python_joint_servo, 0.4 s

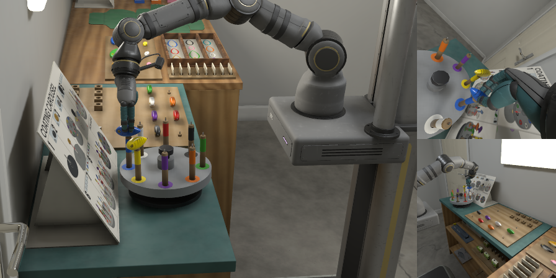R joints 14 57 46 60 -3 59 -70, 580 192 170, 1 -1 -100, 14 99 -1, 8, tips 12 29 104, 19 49 105, 6 50 105. Torso joints 582. Base. Camera 619 1561 785, -15 -89 -43, -99 14 5
arm.servo_j([0.236, 0.997, 0.800, 1.046, -0.057, 1.024, -1.219])
arm.gripper.move(0.008)
arm.move_thumb(0.012, 0.029, 0.104)
arm.move_index(0.019, 0.049, 0.105)
arm.move_middle(0.006, 0.050, 0.105)
torso.move(0.582)
base.move(0.000, 0.000, 0.000)

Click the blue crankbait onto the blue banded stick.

arm.servo_j([0.234, 1.019, 0.793, 1.054, -0.062, 1.002, -1.231])
arm.gripper.move(0.000)
arm.move_thumb(0.014, 0.049, 0.096)
arm.move_index(0.018, 0.041, 0.101)
arm.move_middle(0.005, 0.040, 0.100)
